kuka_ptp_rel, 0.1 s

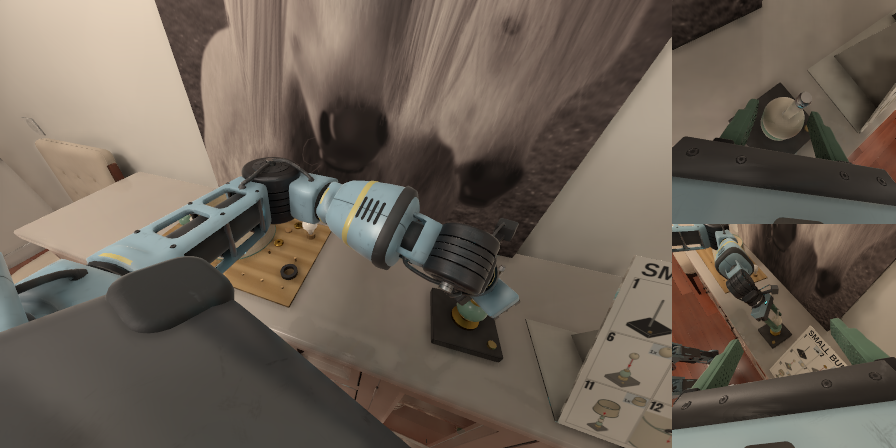R joints 98 59 -18 107 -63 94 -27, 406 -277 467, 36 75 -56, 93 -22 31, 110. L joints 104 20 -90 111 -131 70 65, 508 -40 128, 55 -34 -76, -53 -85 0, 62. Torso joints 461. Base. Head 35 41. Camera 148 49 507, 62 44 -65, 58 -82 0

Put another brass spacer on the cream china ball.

R: PTP_REL {A1 0.04, A2 0.01, A3 0.01, A4 0.06, A5 0.02, A6 0.00, A7 0.07}
L: PTP_REL {A1 0.76, A2 0.82, A3 0.69, A4 1.98, A5 0.84, A6 1.22, A7 0.50}
